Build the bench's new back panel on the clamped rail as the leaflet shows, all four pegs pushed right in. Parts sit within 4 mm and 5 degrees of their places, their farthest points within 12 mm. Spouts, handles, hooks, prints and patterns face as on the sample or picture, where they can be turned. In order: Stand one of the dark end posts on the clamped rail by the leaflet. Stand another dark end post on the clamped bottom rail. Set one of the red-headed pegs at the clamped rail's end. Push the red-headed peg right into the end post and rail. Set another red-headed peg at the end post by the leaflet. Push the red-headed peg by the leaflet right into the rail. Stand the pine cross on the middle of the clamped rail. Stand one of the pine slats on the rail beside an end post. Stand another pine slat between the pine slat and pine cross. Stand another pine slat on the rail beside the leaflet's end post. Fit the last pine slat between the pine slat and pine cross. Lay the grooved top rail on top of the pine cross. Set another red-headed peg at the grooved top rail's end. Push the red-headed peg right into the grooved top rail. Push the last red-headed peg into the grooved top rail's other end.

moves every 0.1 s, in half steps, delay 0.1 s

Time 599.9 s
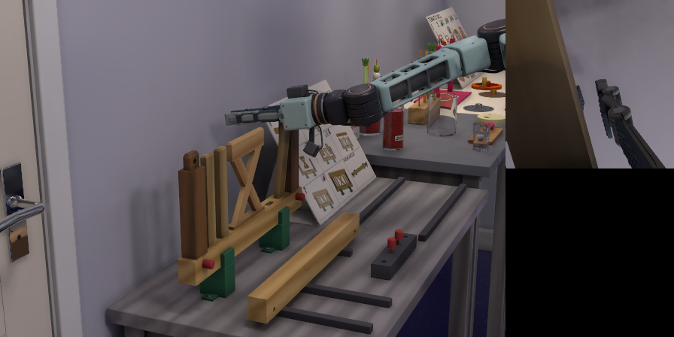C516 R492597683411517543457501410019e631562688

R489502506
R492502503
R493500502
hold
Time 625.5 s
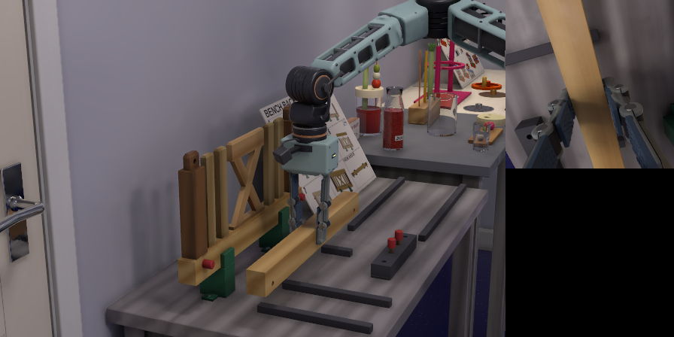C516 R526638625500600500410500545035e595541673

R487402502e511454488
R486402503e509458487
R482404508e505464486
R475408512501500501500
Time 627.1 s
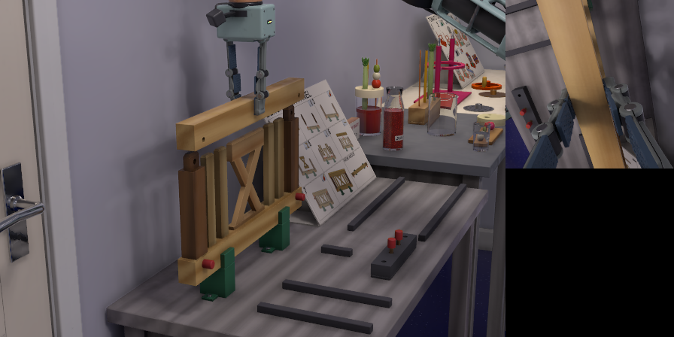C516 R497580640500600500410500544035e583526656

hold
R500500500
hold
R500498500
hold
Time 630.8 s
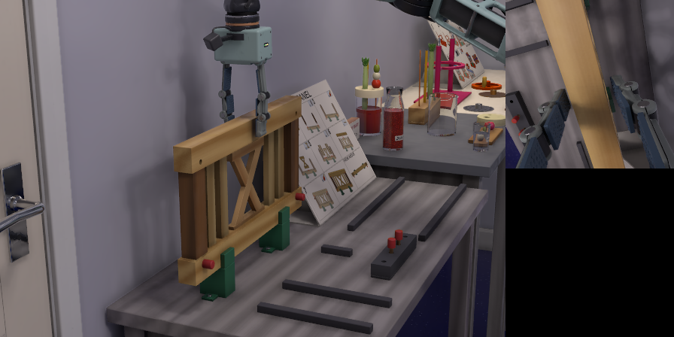C516 R497591640500600500410500544053e582530658

R500464500
R500450500
R504440498
R511442500499498501500
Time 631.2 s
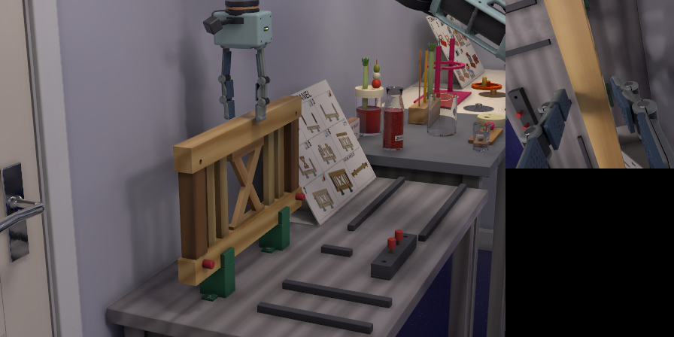C516 R497582640500600500410500544053e582527656

R526454502494492500500
R543478504492488500500
R560504506486482501500e557508553
R574526508482478499500e569524567
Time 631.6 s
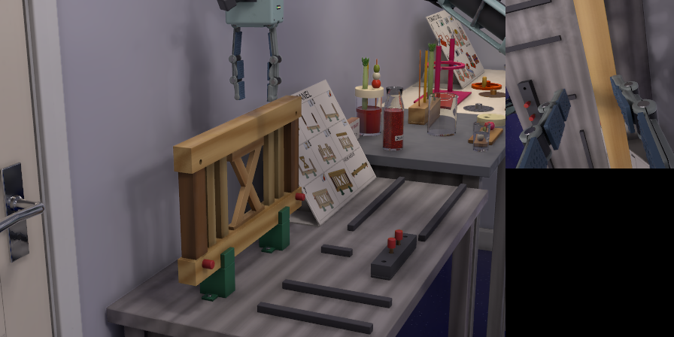C516 R504574641499600495408501538053e587523658

R584544509479476499500e576534571
R587554509477472501494
R588560511476470500500
R587562512477472498490
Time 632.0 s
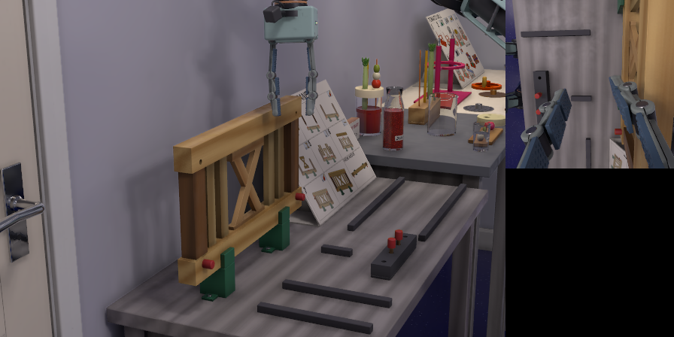C516 R522584643501598480402505519048e604529673

R584566512477472498500
R581568512477470498494
R577572514477470498500
R577576514479472497500e552580526
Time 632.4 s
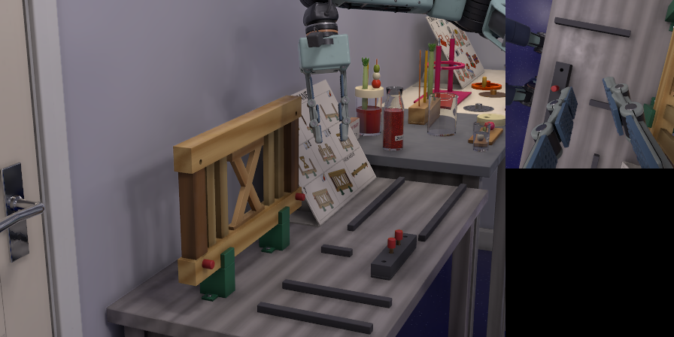C516 R540599646507594465400506496036e619543683

R574578514480472498500
R573578513480470498500
R573578513480470498500
R568578512482474499500e538550506
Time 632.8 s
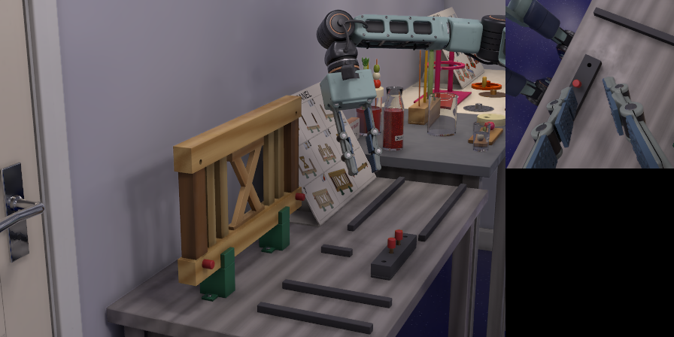C516 R557616649517587454404505473036e631559688

R563578512484476499500e530528503
R554574509487478499500
R541566508490484499500
R530554506493488499500
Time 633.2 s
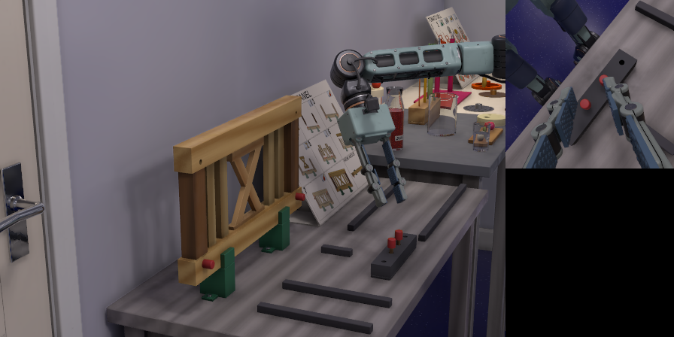C516 R569632651526581447410501457036e639569689

R517538505496492499500
R507520501
R503510500
hold
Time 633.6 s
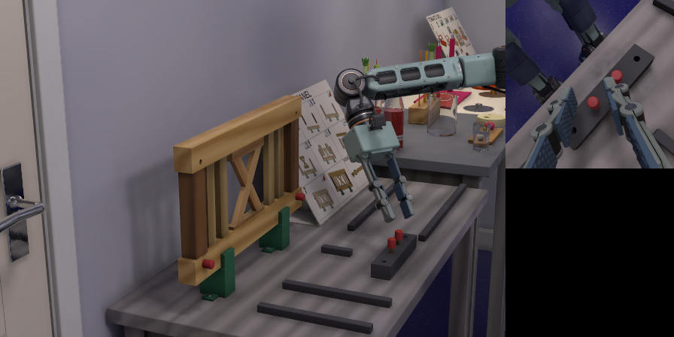C516 R573639652529579446412500453036e640574688

R500502500
hold
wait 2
R500504500
R500510500
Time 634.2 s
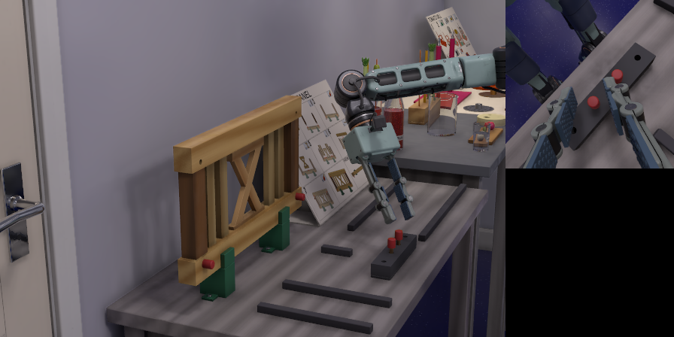C516 R573640652529579446412500453036e640574688

R500518503499498499500
R500522503
R500524500
R500524500
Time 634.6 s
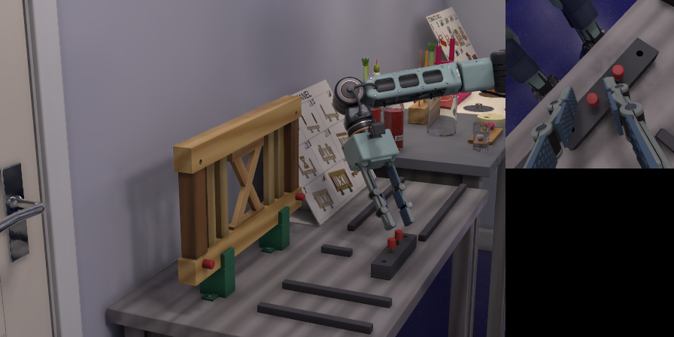C516 R573644652530579446412500452036e639576688

R500518500
R500512500e501512499
hold
hold
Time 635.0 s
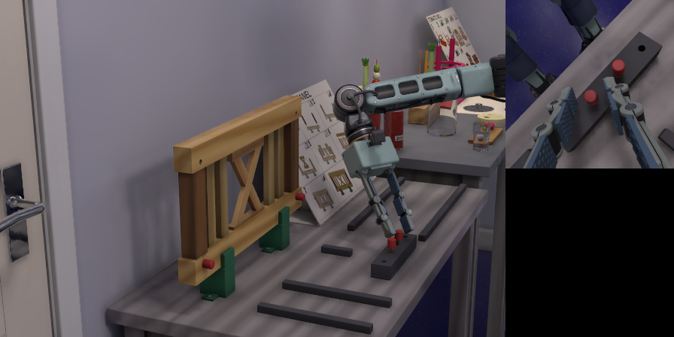C516 R573648652530579446412500452036e639578688

hold
R500500500501500499464
R500502500
hold
hold
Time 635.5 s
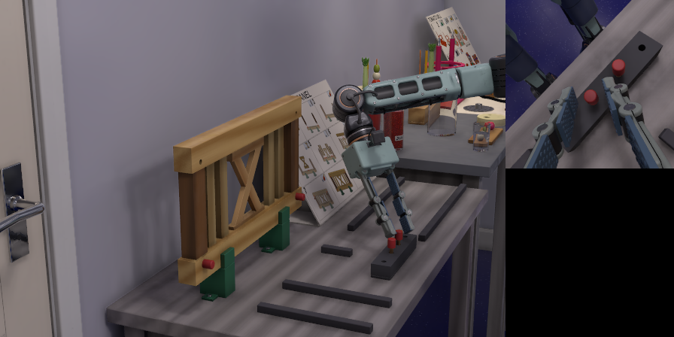C516 R573648652530579446412501452025e639578688

hold
hold
hold
hold
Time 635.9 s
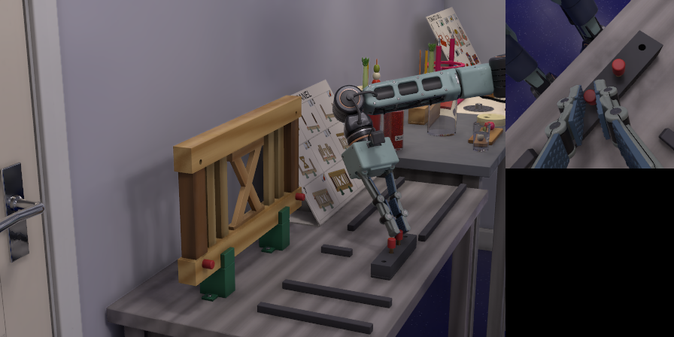C516 R573648652530579446412501452014e639578688

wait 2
R500494500
R499484501
R499470501501500501500
R499460501
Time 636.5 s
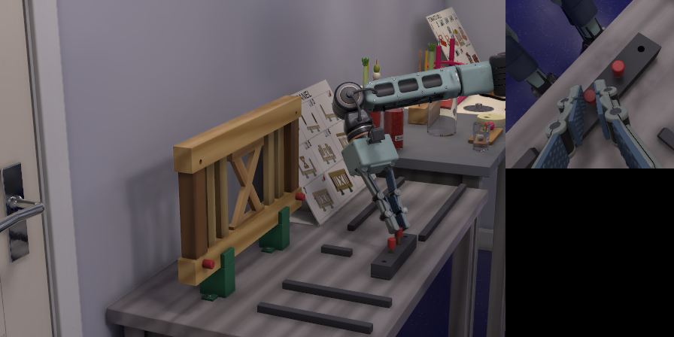C516 R573645652530579447412501452014e639577688

R497454503503498506500
R492452506507496510500
R486458512513494515500e512470505
R481464515518492519500e516470501
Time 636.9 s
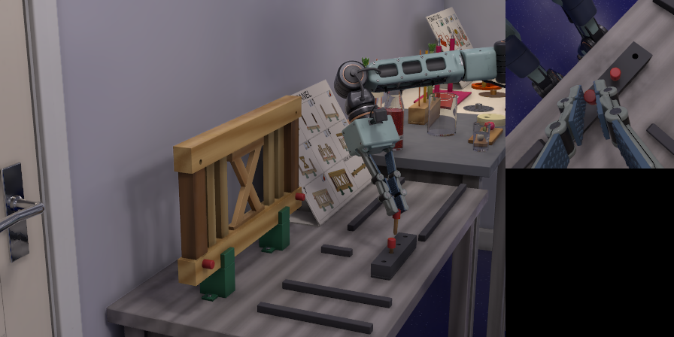C516 R571634653525585453414498450014e641569688

R478470518522490523500e516472501
R477472519524488525500
R475472521525490526500
R475472521525490526500
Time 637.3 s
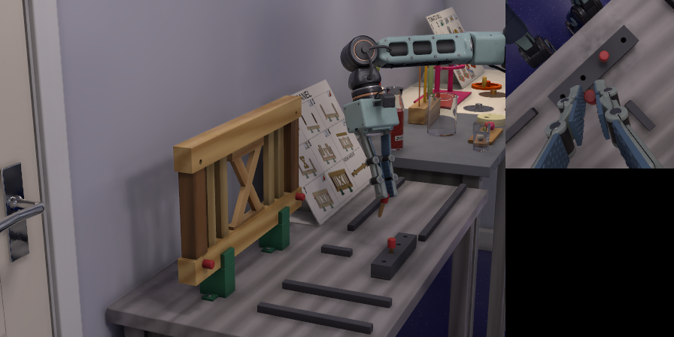C516 R567629657514594468418493443014e644564688

R474470519525488526500
R474470519524488527500
R474468522524490527500e527486495
R474466522524490527500e530488495
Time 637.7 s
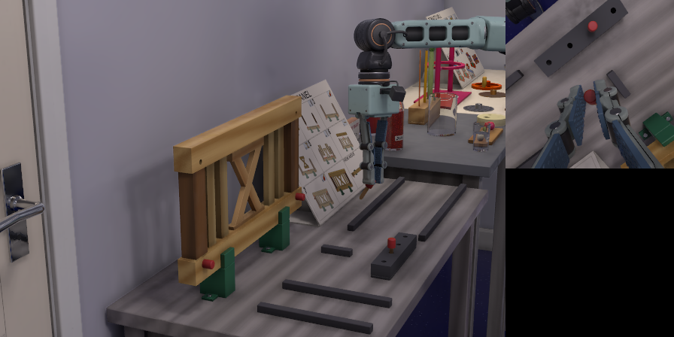C516 R561622661497599487426489434014e649558688

R474466519525490526500e527486495
R474464519525488526500e525486493
R474462519525488526500e530494495
R475464521524490527500
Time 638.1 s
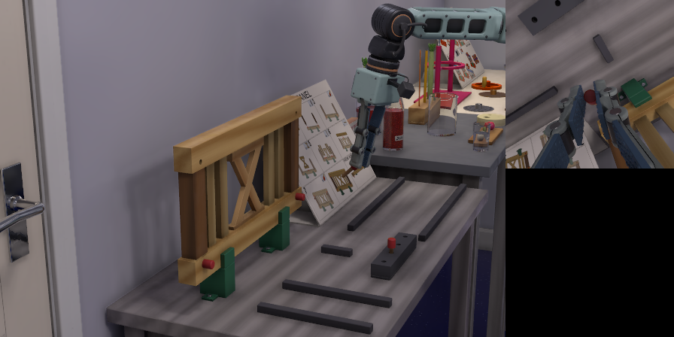C516 R555614666478597505434488426014e655555686

R477466519524490527500
R477464519525488526500
R478464518525488526500
R479466516524490527500e535520492
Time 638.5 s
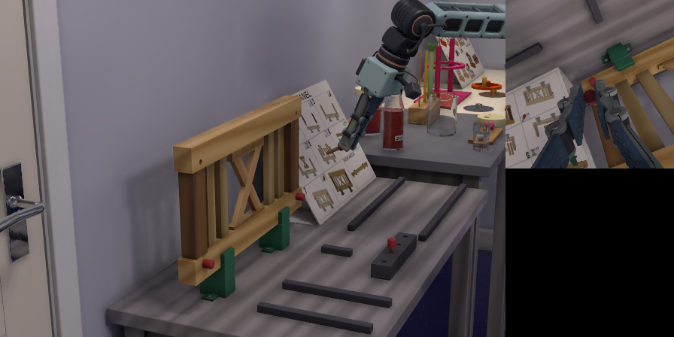C516 R550606670456587521444491418014e663554684

R479466516524490527500e532526492
R479466516525490526500e532522492
R478470515522490523500e528524493
R477474516519490520500e521528495
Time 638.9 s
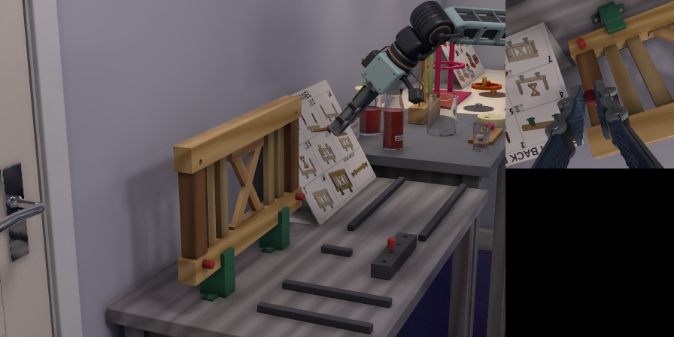C516 R545598674438572531452496412014e670560683

R477480516516492518500
R478486515512496514500
R483492509506498508500
R489496506503498503500
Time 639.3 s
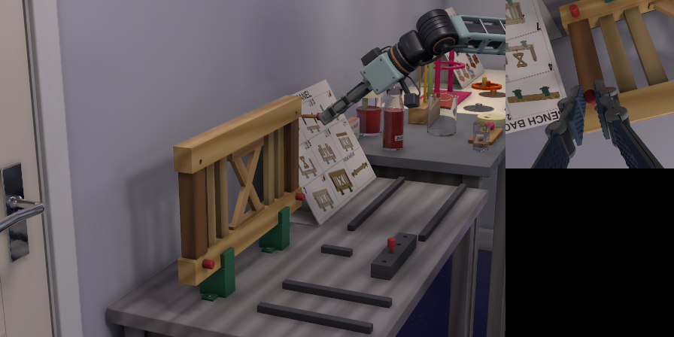C516 R541595677430563534456500410014e672563682

R494498503
hold
hold
R500500500
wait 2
R497502503501500501500
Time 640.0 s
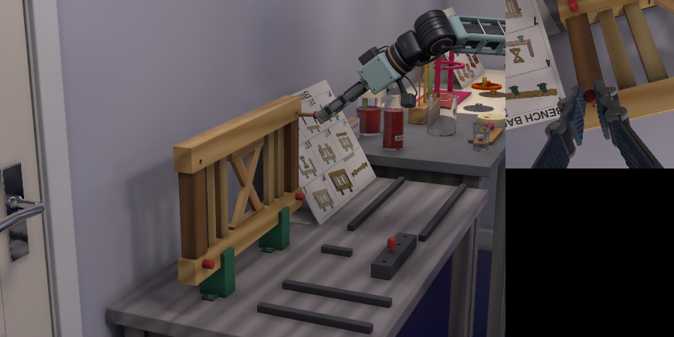C516 R540595677430562534456500410014e671563683

R496502504500500503500
R492502506
R489500509
R486500509e487504505
